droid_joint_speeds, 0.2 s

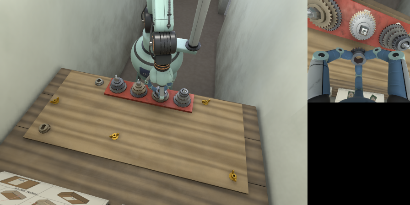R joints -18 1 130 -4 38 -57, 305 104 120, 2 1 -100, 21 98 2, 29, tips 0 -23 132, 20 11 132, -18 11 132. Torso joints 209. Base. Camera 805 176 730, -58 -11 -81, -24 97 3

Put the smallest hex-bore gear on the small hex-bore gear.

[0.70, -0.44, 0.46, 0.20, -0.04, -0.70, 0.90, 0.000, 0.000, 0.000, 0.000, 0.000, 0.000, 0.000, 0.000, 0.000, 0.000, 0.000, 0.000, 0.00]
